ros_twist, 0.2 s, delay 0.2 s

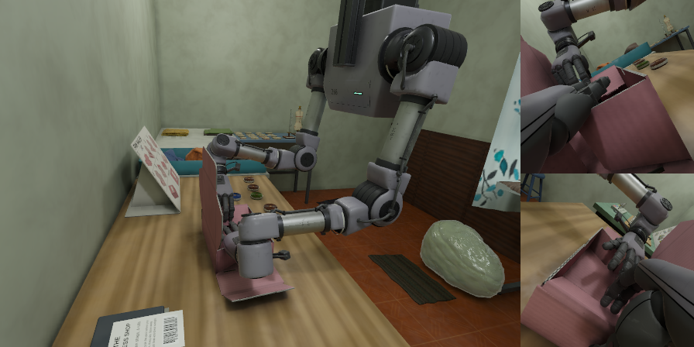R 415 -97 835, 0 14 -99, -3 99 14, 47, tips 15 16 124, 23 77 125, 5 78 125, -11 40 66, -27 38 59. L 391 70 784, -10 -46 -88, -11 88 -45, 30, tips 57 -103 75, 30 -143 97, 5 -153 102, -20 -145 97, -44 -122 85. Base. Camera 564 726 1256, -29 -91 -31, -96 29 6

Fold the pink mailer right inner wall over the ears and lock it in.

right_twist: {linear: {x: 0.002, y: -0.011, z: 0.000}, angular: {x: 0.00, y: 0.00, z: 0.00}}
right_gripper: {position: 0.041}
right_thumb: {thumb_x: -0.002, thumb_y: 0.023, thumb_z: -0.005}
right_index: {index_x: 0.000, index_y: 0.012, index_z: 0.000}
right_middle: {middle_x: 0.000, middle_y: -0.013, middle_z: -0.005}
right_ring: {ring_x: 0.000, ring_y: 0.000, ring_z: 0.000}
right_little: {little_x: 0.000, little_y: 0.000, little_z: 0.000}
left_twist: {linear: {x: 0.000, y: 0.000, z: 0.000}, angular: {x: 0.00, y: 0.00, z: 0.00}}
left_gripper: {position: 0.031}
left_thumb: {thumb_x: 0.000, thumb_y: 0.000, thumb_z: 0.000}
left_index: {index_x: 0.000, index_y: 0.000, index_z: 0.000}
left_middle: {middle_x: 0.000, middle_y: 0.000, middle_z: 0.000}
left_ring: {ring_x: 0.000, ring_y: 0.000, ring_z: 0.000}
left_little: {little_x: 0.000, little_y: 0.000, little_z: 0.000}
cmd_vel: {linear: {x: 0.000, y: 0.000}, angular: {z: 0.00}}
